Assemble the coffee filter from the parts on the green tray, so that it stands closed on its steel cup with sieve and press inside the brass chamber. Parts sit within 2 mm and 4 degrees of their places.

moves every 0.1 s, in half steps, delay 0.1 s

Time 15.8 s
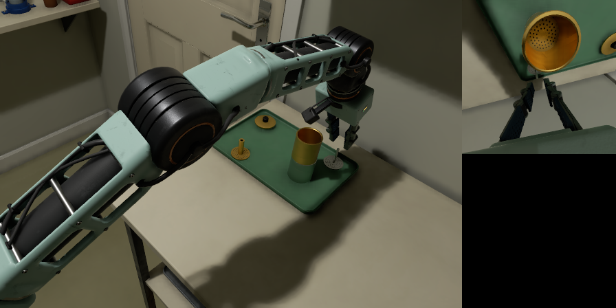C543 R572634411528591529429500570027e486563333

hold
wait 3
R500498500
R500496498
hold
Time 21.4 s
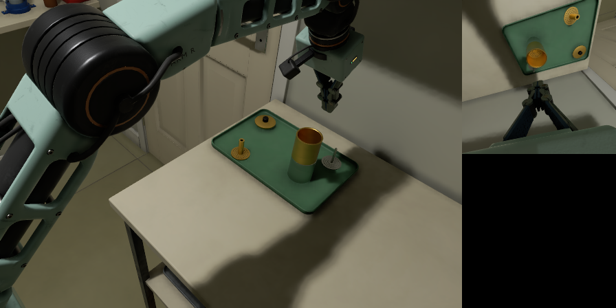C543 R556605403529591529429500570000e472543323

R537560519
R544574524
R548586526
R543588522
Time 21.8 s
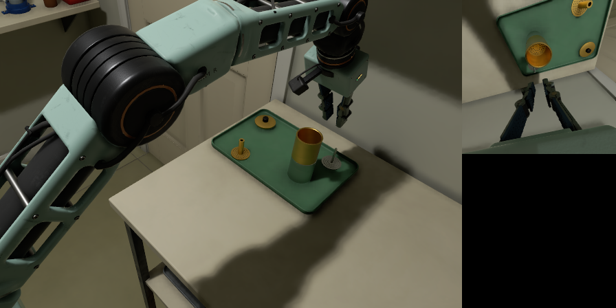C543 R564619408528591529429500570027e480554329

R532582516
R519572509
R508556503
R502544500
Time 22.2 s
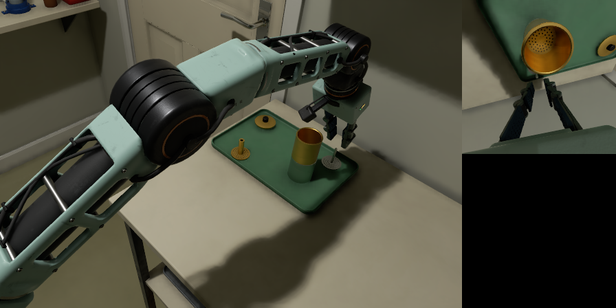C543 R570636411528591529429500570027e485562332

R500526498
R500512500
R500502500
R500502500
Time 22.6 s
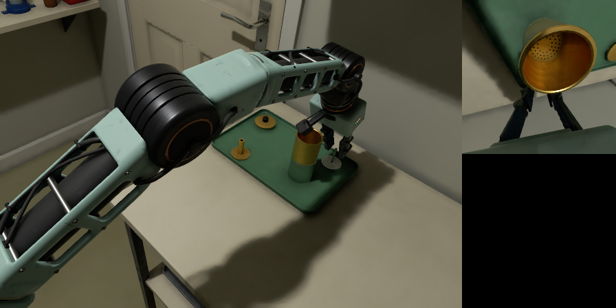C543 R570641411529591529429500570027e485562333

hold
hold
R500500500500500500473
hold
hold
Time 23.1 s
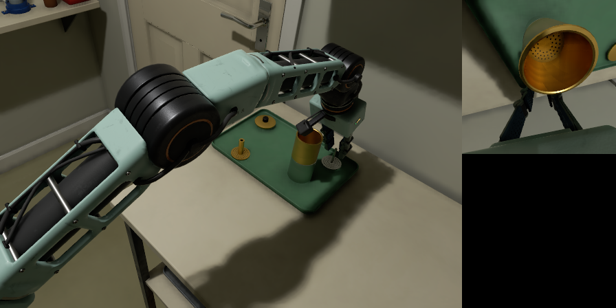C543 R570641411529591529429500570021e485562332

hold
hold
hold
hold
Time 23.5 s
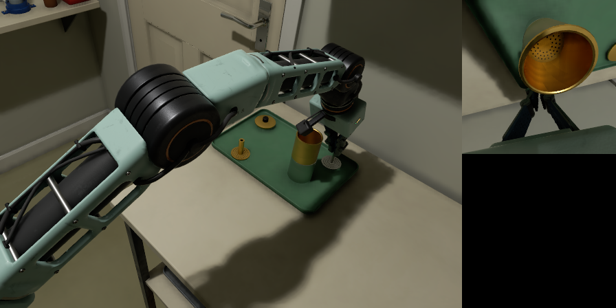C543 R570641411529591529429500570005e485562332

hold
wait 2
R500480500
R498456500
R496430499
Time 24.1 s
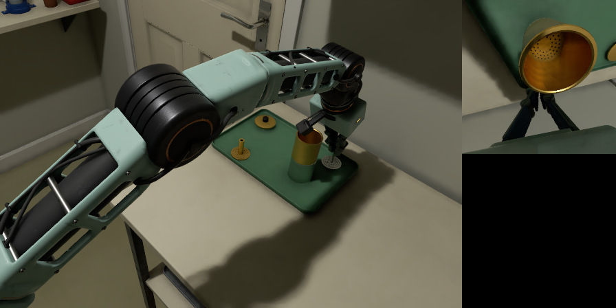C543 R570638411529591529429500570005e484561332

R494416497
R489402495
R481400491
R466404484
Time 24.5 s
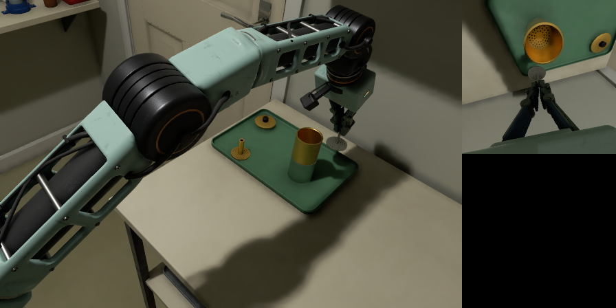C543 R568619410529591529429500570005e481556331

R450418476
R435446466
R426476462
R439498468
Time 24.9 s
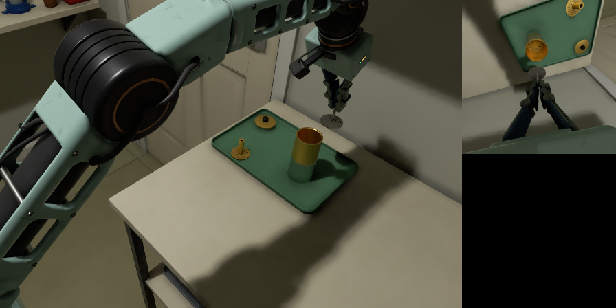C543 R557604404529591530429500570005e469541322

R459510477
R480514489
R494508497
R500504500
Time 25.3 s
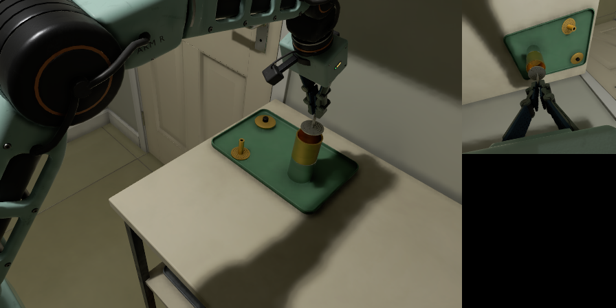C543 R549606400529591529429500570005e464537319

hold
hold
hold
R500514498
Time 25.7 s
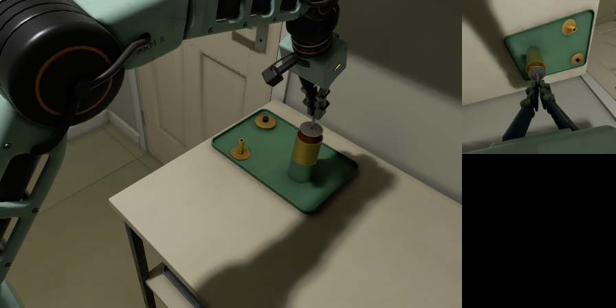C543 R549606400529591529429500570005e465537319

R500528498
R500532500
R500528500
R500536500
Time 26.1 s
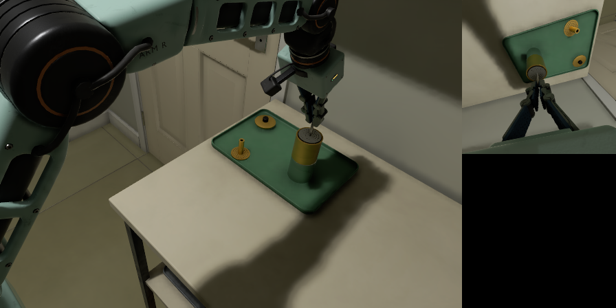C543 R549612400529591529429500570005e465537319

R500548500
R500552500
R500546500
R500532500
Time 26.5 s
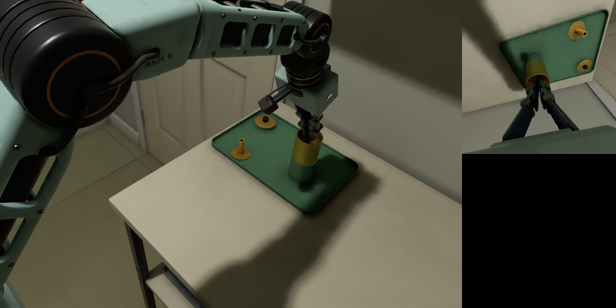C543 R549623400529591529429500570005e466538320

R500518500
hold
hold
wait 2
R498502500498500500510
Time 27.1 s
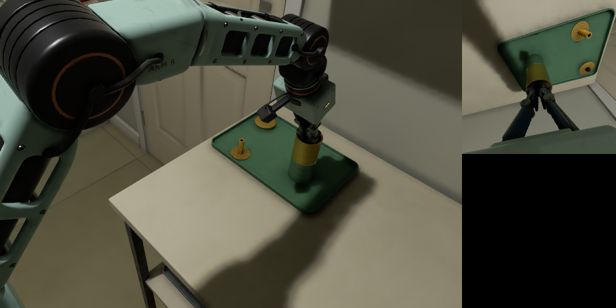C543 R549625400529591529429500570005e467539320

R498502500498500500508
R500502500500500500500
hold
hold
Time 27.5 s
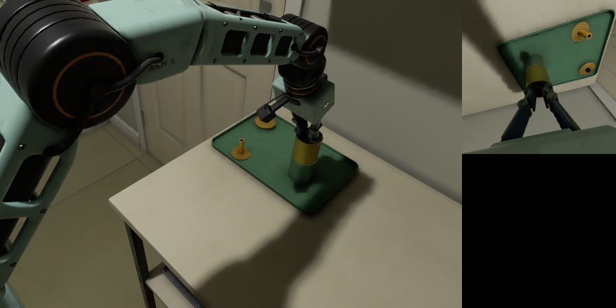C543 R549625400529591529429500570014e467539320

hold
R500466500
R494434503
R470438514498500502500
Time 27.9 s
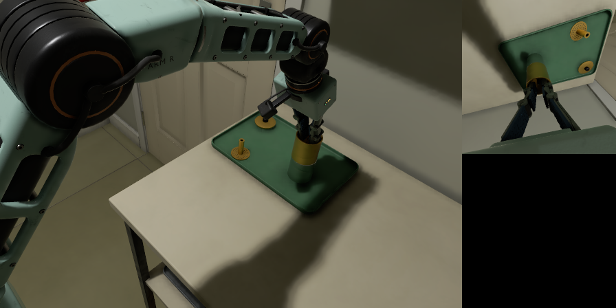C543 R548618400529591529429500570014e465538319

R441466528495500507521
R421490539489500510500
R411504542487500510500
R409522543487500512500
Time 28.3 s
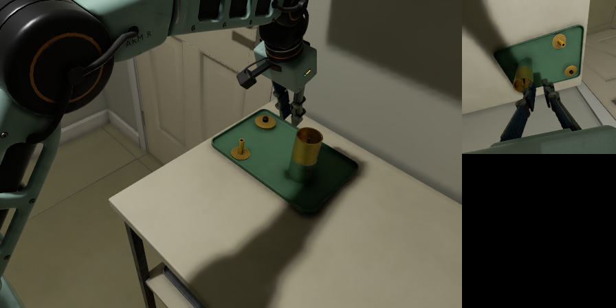C543 R533614407523594523429500570032e460537324

R414538538488500514500
R430556532487500512500
R443572526489500510500
R464578517495500507500e513520522
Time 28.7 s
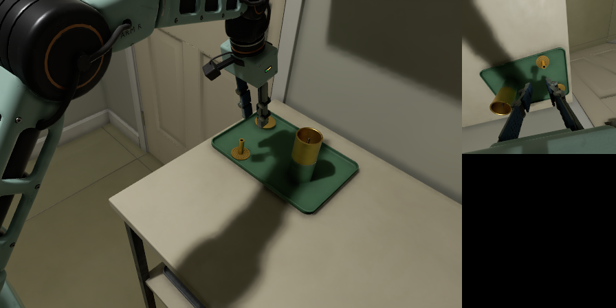C543 R516626415515598514429501570035e459540332

R481576509499500504500
R494560503
R496544503
R500526500
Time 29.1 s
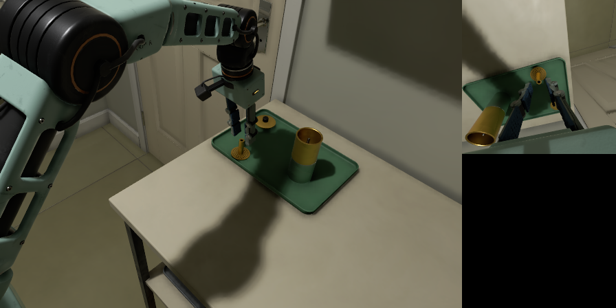C543 R514639416513598513429500570035e461543334

R502512500
hold
hold
R500500500
hold
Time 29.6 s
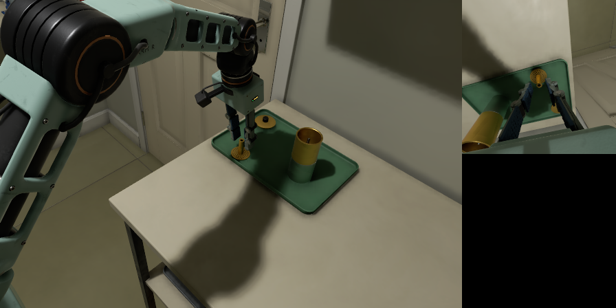C543 R514641416513598514429500570035e462544335

hold
R498500500500500500486
R496498501500500500472
hold
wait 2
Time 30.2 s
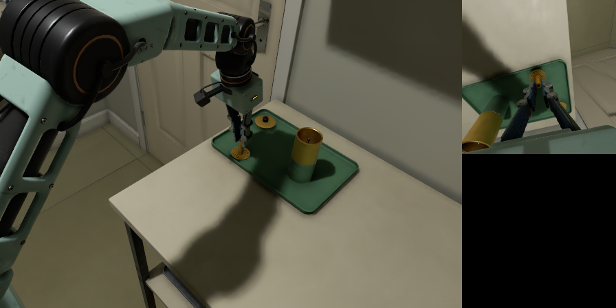C543 R513641416513598514429500570013e461543334

hold
hold
hold
hold
R500482500
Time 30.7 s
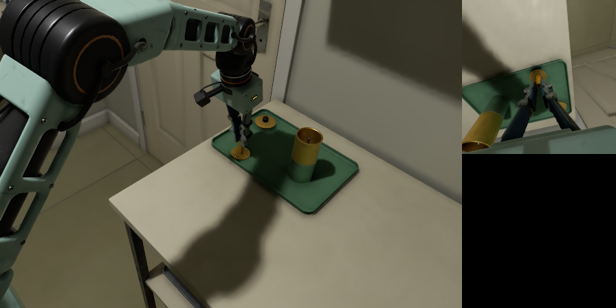C543 R513641416513598514429500570012e461543334

R502460500
R506432497
R509418495
R519408491
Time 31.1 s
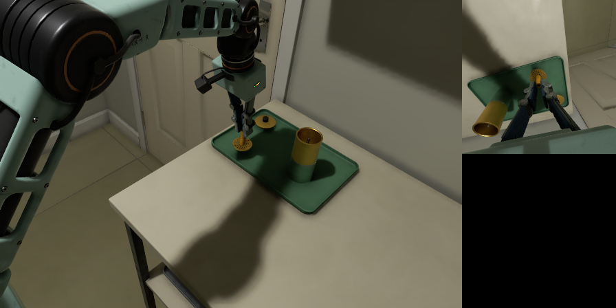C543 R515628415514598514429500570012e460541332

R532406486
R547416477
R563426471
R576446467
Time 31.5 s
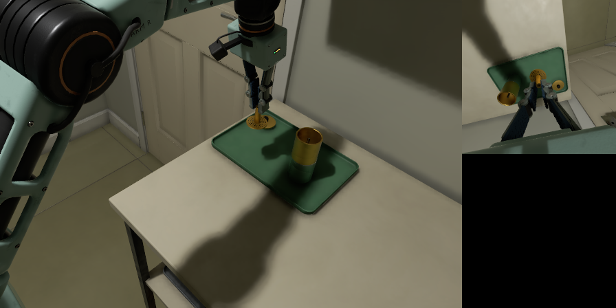C543 R524609411513598514429500570012e462541330

R588464462
R590482462
R582496465
R563506473
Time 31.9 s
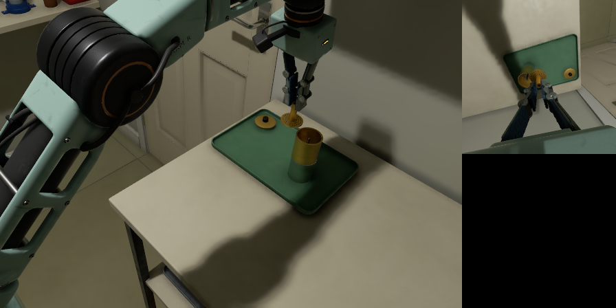C543 R543604403513598514429499570012e472549331

R544510480
R521510493
R508508499
R500504500
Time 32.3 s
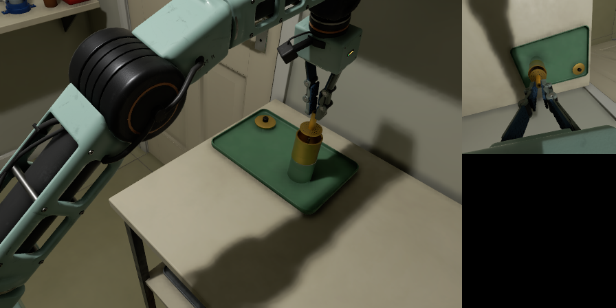C543 R549606400513598514429500570012e476552331

hold
hold
hold
R500514500
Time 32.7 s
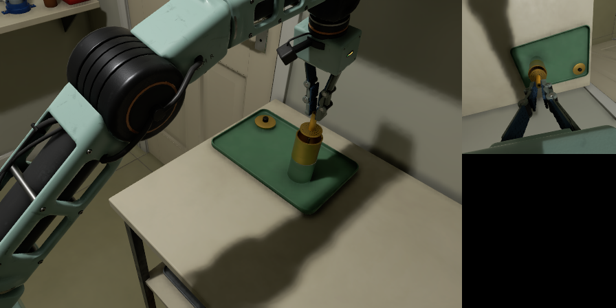C543 R549606400514598514429500571012e476551331

R500528500
R500530500
R500526498
R500528500
